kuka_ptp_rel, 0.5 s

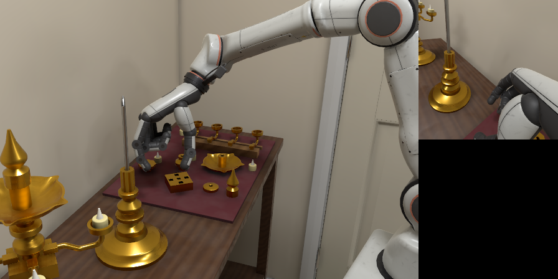R joints 3 18 96 28 72 -83, 615 154 852, -25 27 -93, 71 70 2, 43, tips 20 22 174, 22 111 174, 9 62 105, -14 57 90, -31 57 83. Torso joints 306. Base. Camera -1 868 1345, 52 -75 -42, -82 -58 2

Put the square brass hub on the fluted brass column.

PTP_REL {A1 7.39, A2 11.35, A3 -10.88, A4 -7.70, A5 14.10, A6 -17.03}
GRIP(43.5)
SET_thumb({thumb_x 0.4, thumb_y 0.2, thumb_z -0.6})
SET_middle({middle_x 0.0, middle_y -0.1, middle_z 1.1})
SET_ring({ring_x 0.0, ring_y -0.1, ring_z 2.3})
SET_little({little_x 0.7, little_y -1.0, little_z 1.5})
